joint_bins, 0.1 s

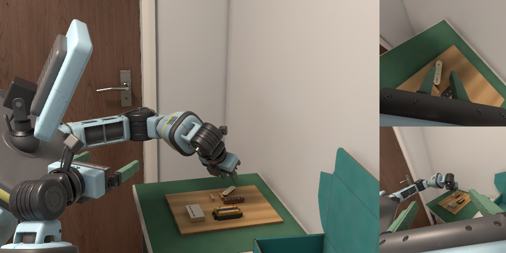R joints 87 42 1 140 -83 68 14, 386 -140 1132, 38 92 -7, 93 -38 3, 110. L joints 124 40 -81 90 -128 106 98, 650 330 877, 34 50 -80, 82 -57 0, 31. Torso joints 266. Camera 599 -1050 1552, -5 94 -35, 100 6 1

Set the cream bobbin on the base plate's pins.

128 128 128 128 128 128 128 255 126 128 128 126 127 127 131 72 128
